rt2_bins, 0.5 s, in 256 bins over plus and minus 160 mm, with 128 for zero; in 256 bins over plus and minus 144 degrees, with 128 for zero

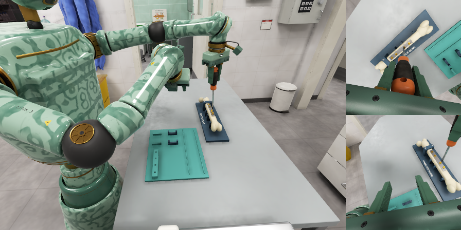R 477 119 1070, 1 71 -71, 100 -1 1, 50. L 625 223 1069, 1 4 -100, -70 -72 -4, 33. Base. Camera 572 -495 1345, -15 82 -54, 99 16 -3

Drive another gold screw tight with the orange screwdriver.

0 128 128 128 128 128 128 140 128 125 127 126 127 184 255 128 128 128
